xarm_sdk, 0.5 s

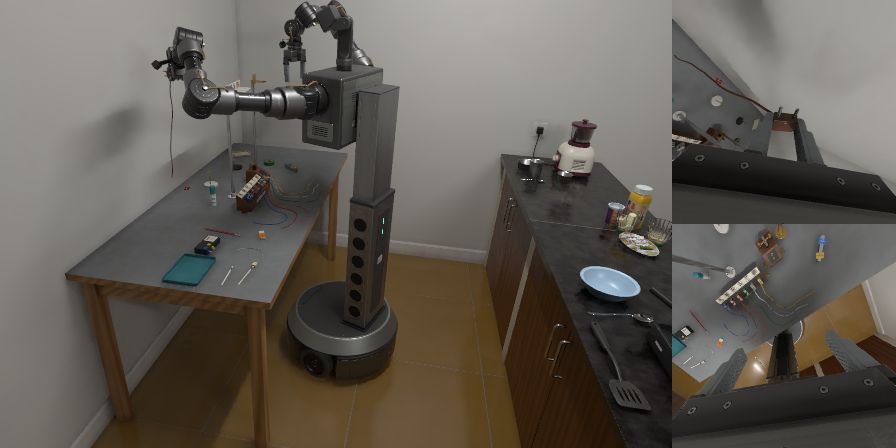R 371 -114 1317, 0 0 -100, 0 -100 0, 110. L 599 392 1366, 79 -36 -50, 43 -26 86, 29. Base. Camera -894 1675 1689, 44 -77 -45, -86 -51 4
right.set_servo_cartesian([371.3, -114.1, 1316.6, -180.0, 0.2, 0.0])
right.set_gripper_position(850)
left.set_servo_cartesian([599.0, 392.0, 1366.4, 120.2, -3.0, 63.6])
left.set_gripper_position(227)
base.move(0.0, 0.0, 0.0)

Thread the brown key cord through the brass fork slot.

right.set_servo_cartesian([368.9, -114.1, 1317.3, -180.0, 0.0, 0.0])
left.set_servo_cartesian([596.3, 391.9, 1367.7, 120.1, -3.1, 63.6])
left.set_gripper_position(10)
base.move(-129.8, 2.9, -2.6)
